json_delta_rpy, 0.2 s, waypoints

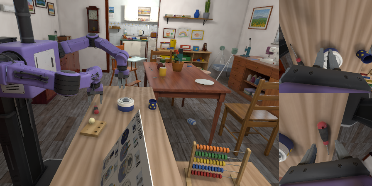R 359 98 845, -7 23 -97, -95 -30 0, 60. L 514 242 906, 0 0 -100, 99 -12 0, 16. Base. Camera 643 -925 1328, 0 93 -37, 100 2 5

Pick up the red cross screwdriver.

{"right": {"position": {"x": 0.4, "y": 0.4, "z": 0.0}, "rotation": {"roll": 0.1, "pitch": -0.1, "yaw": 0.0}}, "left": {"position": {"x": 0.3, "y": -0.1, "z": -0.2}}}
